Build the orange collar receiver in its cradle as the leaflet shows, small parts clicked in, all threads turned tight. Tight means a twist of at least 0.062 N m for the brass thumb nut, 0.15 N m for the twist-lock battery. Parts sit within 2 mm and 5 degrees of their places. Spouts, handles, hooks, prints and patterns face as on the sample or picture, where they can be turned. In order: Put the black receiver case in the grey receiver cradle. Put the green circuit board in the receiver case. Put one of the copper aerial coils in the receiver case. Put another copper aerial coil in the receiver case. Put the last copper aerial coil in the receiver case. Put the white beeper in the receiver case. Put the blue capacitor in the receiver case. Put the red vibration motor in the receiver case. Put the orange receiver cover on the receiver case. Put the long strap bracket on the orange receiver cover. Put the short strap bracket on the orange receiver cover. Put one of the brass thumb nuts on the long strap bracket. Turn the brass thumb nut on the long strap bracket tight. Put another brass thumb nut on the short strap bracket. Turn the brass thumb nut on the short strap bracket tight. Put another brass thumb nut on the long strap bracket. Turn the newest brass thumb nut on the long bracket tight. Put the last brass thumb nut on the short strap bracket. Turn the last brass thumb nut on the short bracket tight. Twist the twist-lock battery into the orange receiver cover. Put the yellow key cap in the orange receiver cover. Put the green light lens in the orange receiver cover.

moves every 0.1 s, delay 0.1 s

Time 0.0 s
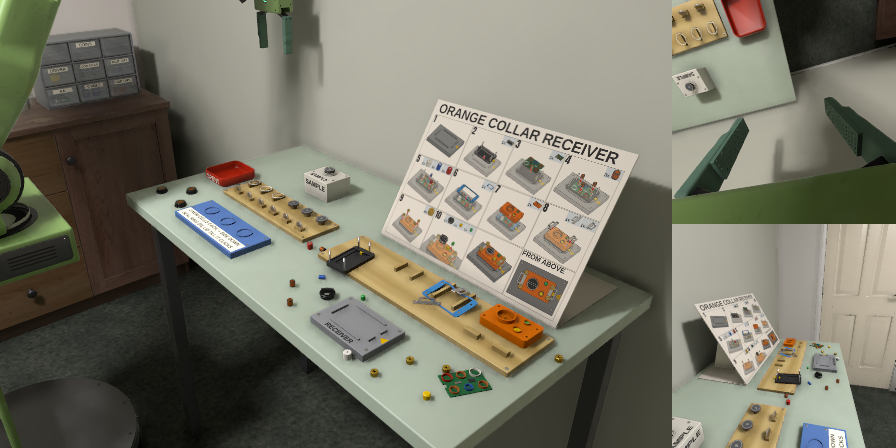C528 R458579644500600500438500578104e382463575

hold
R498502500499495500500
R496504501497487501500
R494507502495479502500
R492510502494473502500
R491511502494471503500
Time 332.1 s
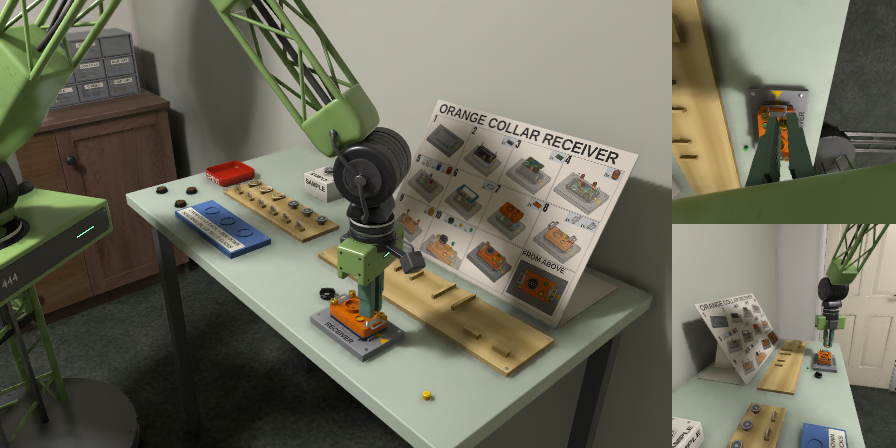C528 R510640431500600500445500416010e436493459

hold
R500501500
hold
hold
hold
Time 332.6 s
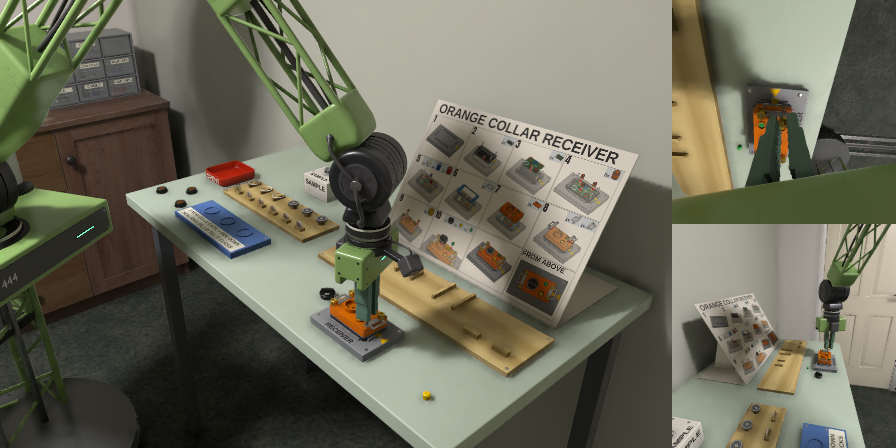C528 R509642431500600500448500414010e436493459

hold
R500503500
R501507500
R501507499
R500504500
R499502500
hold
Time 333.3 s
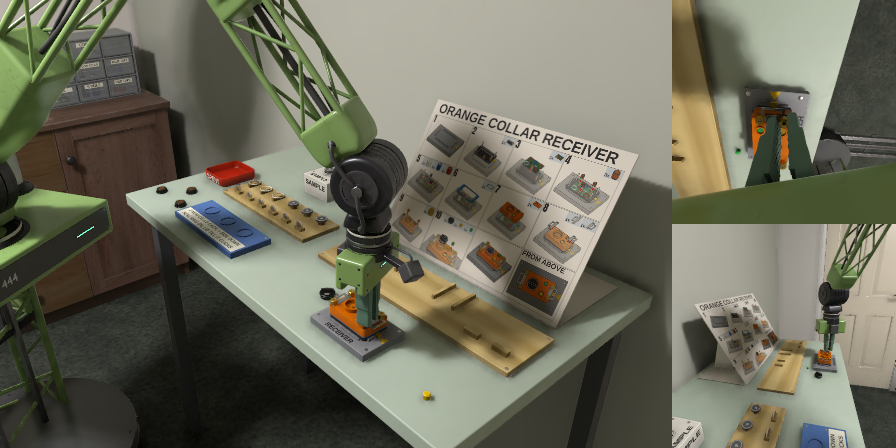C528 R509644430500600500448500414010e437494459

R500501500
hold
R500501500501502500500
R500501500501516500500
R500501500500531500500
R500501500500539500500
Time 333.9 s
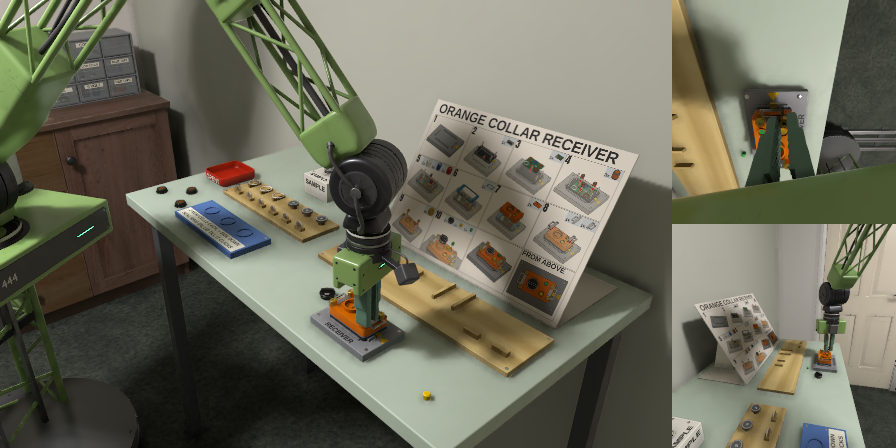C528 R509644431500600500435500424010e437494459

R500501500500540500500
R500501500500540500500
R500501500500540500500
R500501500500540500500
R500501500500540500500
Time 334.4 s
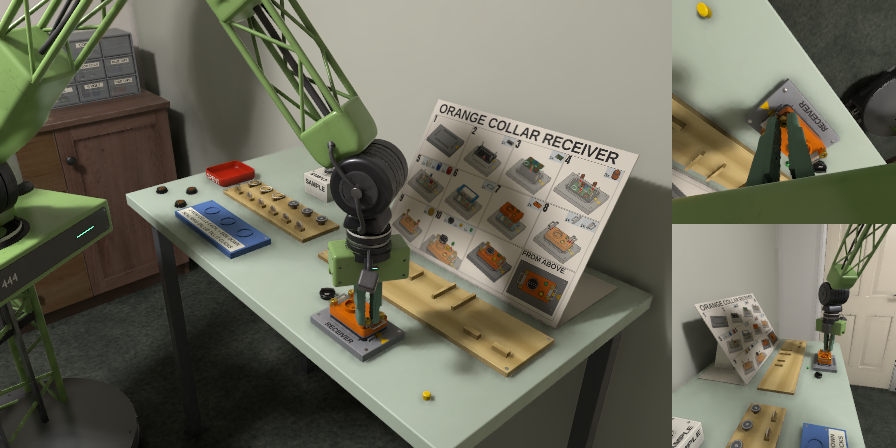C528 R509644431500600500401500488010e437494459

R500501500500540500500
R500501500500540499500
R500501500500539499500
R500501500500539500500
R500501500500540500500
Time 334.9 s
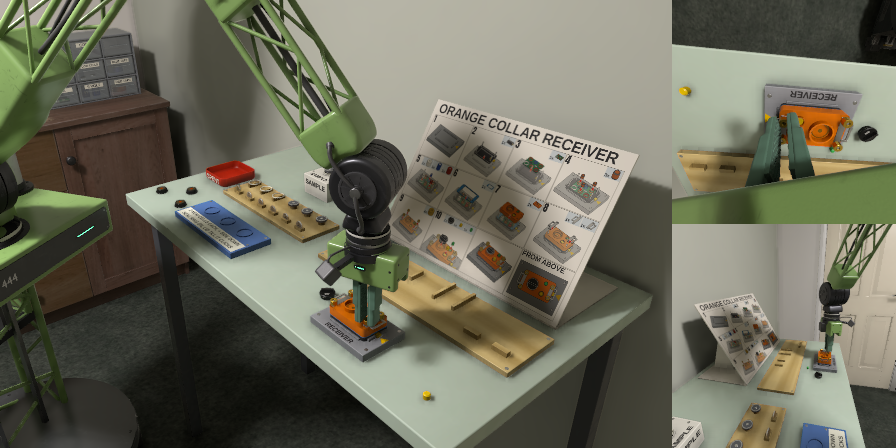C528 R509644431500600501419500558010e437494458

R500501500499540500500
R500501500499540500500
R500501500500540500500
R500501500500540500500
R500501500500539500500
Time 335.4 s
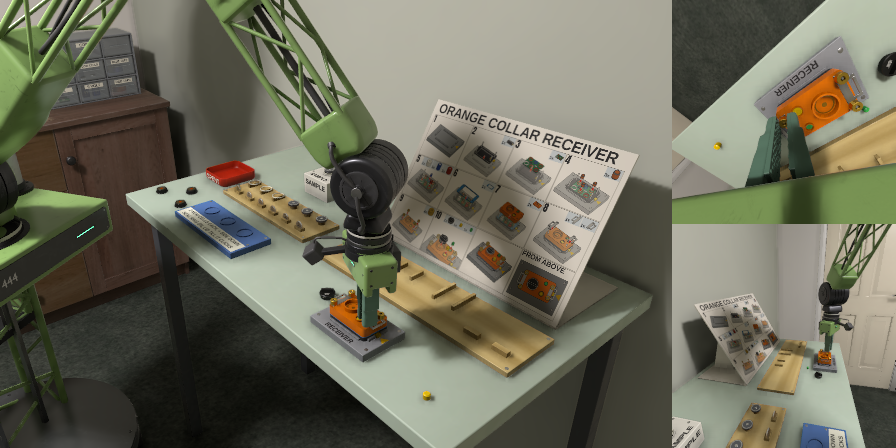C528 R509644431500600500480500598010e438494459

R500501500500539500500
R500501500500540499500
R500501500499540500500
R500501500499540500500
R500501500500540500500
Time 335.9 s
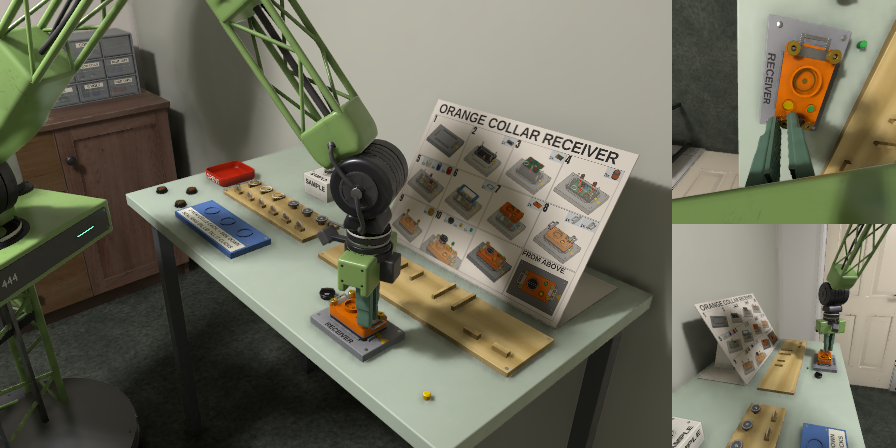C528 R509644431500600500551500586010e438494459

R500501500500540500500
R500501500500539500500
R500501500500539500500
R500501500500540500500
R500501500500540500500
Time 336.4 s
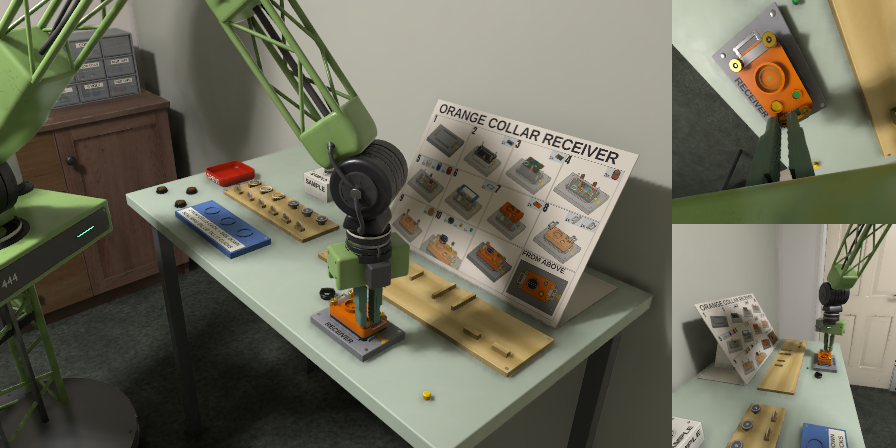C528 R509644431500600500596500529010e437494459

R500501500500540500500
R500501500500540500500
R500501500500539500500
R500501500500539500500
R500501500500540500500
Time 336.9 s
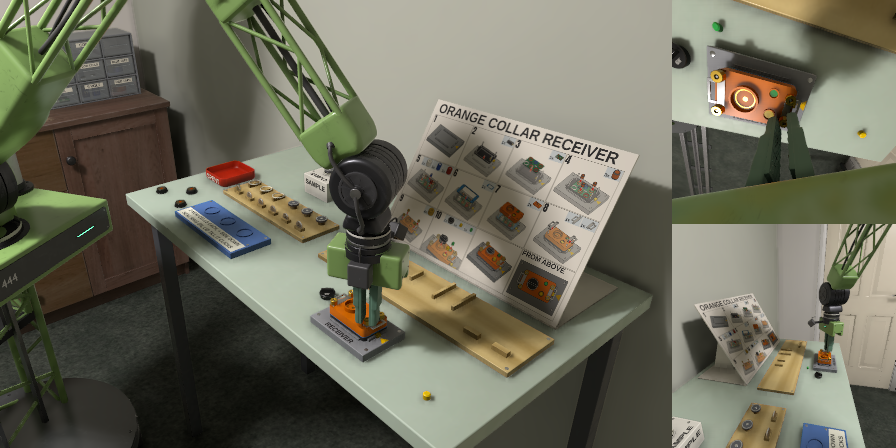C528 R509644431500600500590500456010e437494459

R500501500500540500500
R500501500500540500500
R500501500500540500500
R500501500500539500500
R500501500500539500500
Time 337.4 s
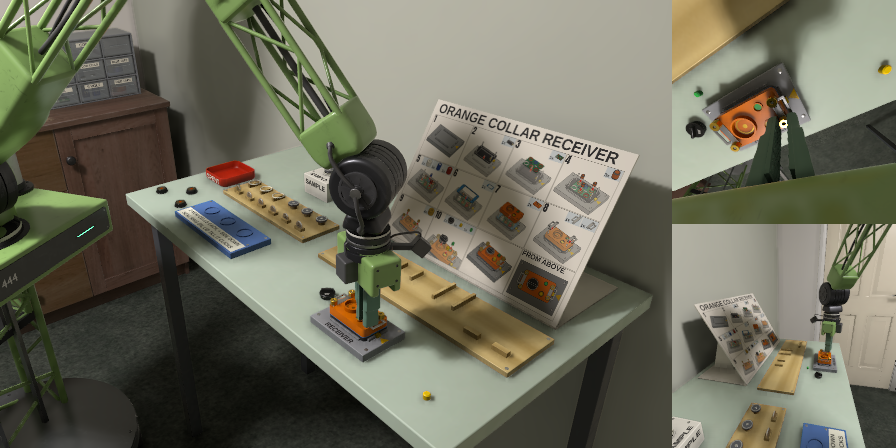C528 R509644431500600500536500407010e437494459

R500501500500540500500
R500501500500537500500
R500501500500523500500
hold
R500501500500501500500
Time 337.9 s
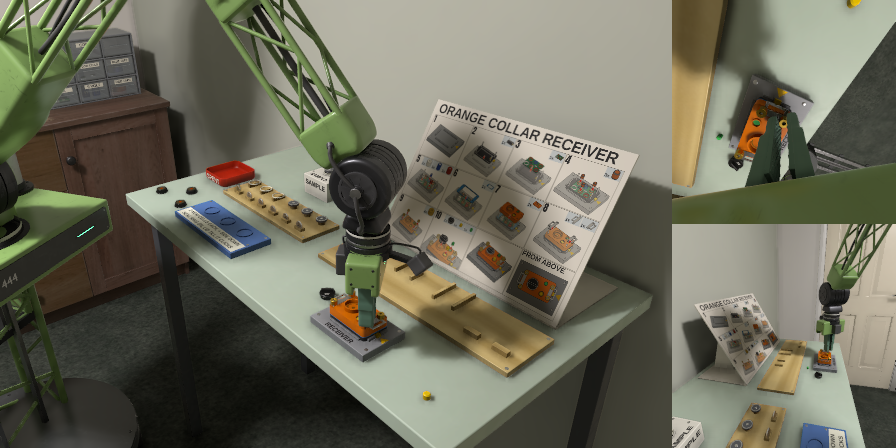C528 R509644431500600500480500402010e437494459

hold
R500501500500500500510
R500500500500500500505
R500499500500498500500
R500497500500488500500
R501496500500477500500
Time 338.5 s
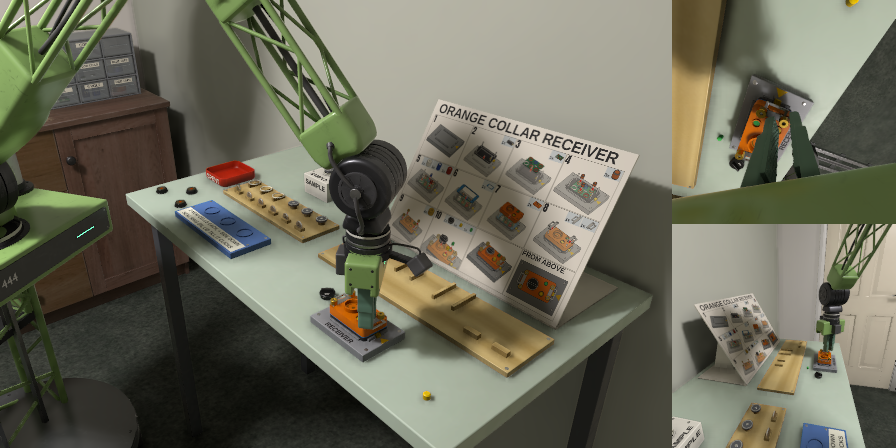C528 R509644431500600500480500402015e437494459

R501497500500468500500
R500499500500462500500
R500500500500460500500
R500500500500460500500
R500500500500459500500
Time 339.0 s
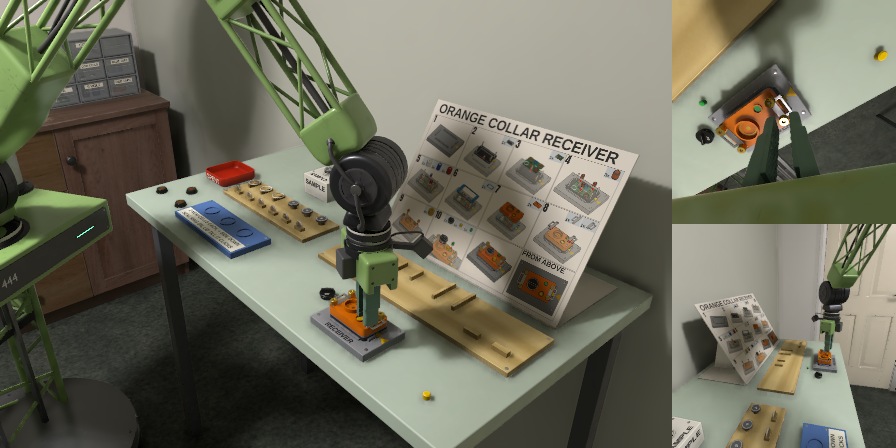C528 R509643431500600500538500407015e437494459

R500500500500459500500
R500500500500459500500
R500500500500459500500
R500500500500460500500
R500500500500460500500
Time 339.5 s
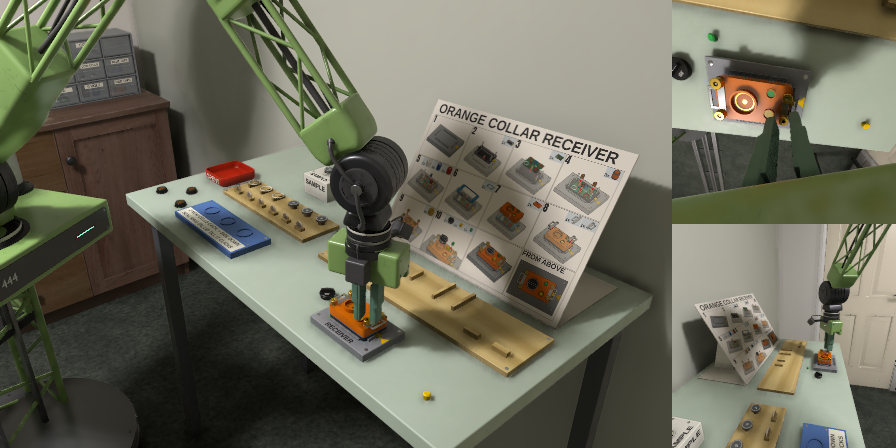C528 R509643431500600500591500460015e437494459

R500500500500459500500
R500500500500459500500
R500500500500459500500
R500500500500459500500
R500500500500459500500
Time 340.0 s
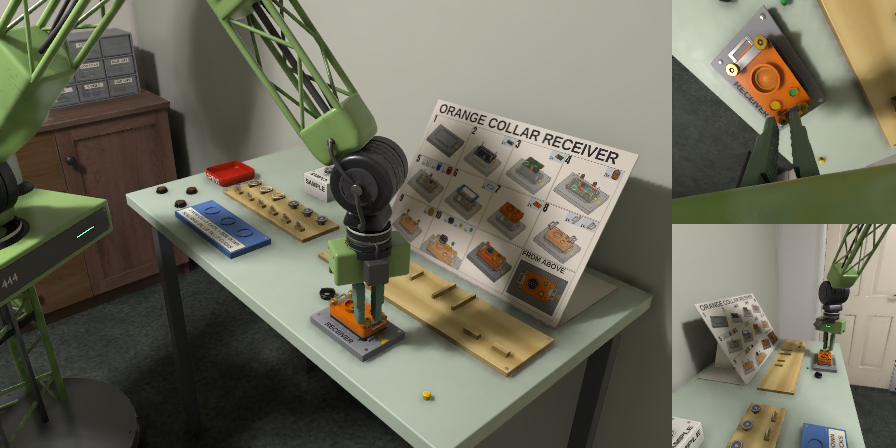C528 R509643431500600500594500534015e437494459

R500500500500460500500
R500500500500460500500
R500500500500459500500
R500500500500459500500
R500500500500459500500
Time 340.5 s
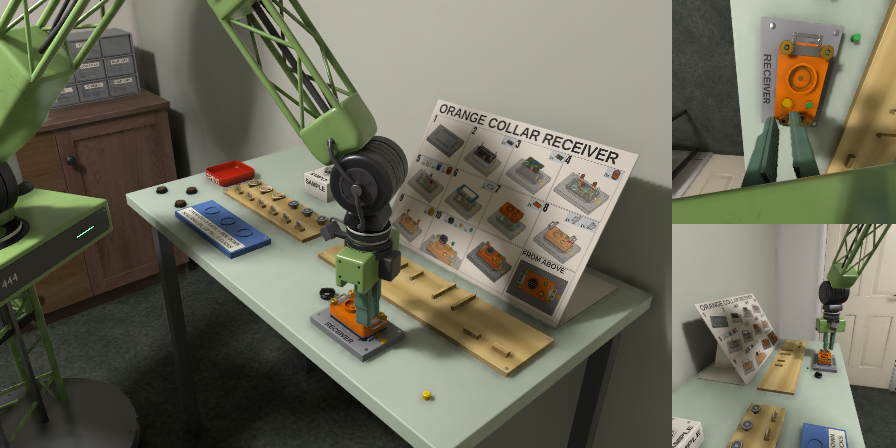C528 R509643431500600500545500589015e437494459

R500500500500459500500
R500500500500460500500
R500500500500460500500
R500500500500459500500
R500500500500459500500
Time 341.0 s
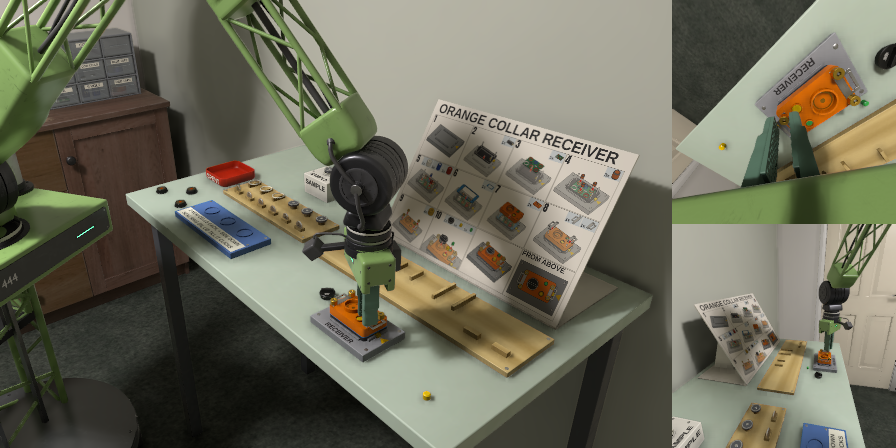C528 R509643431500600500471500596015e437494459

R500500500500459500500
R500500500500459500500
R500500500500459500500
R500500500500460500500
R500500500500460500500
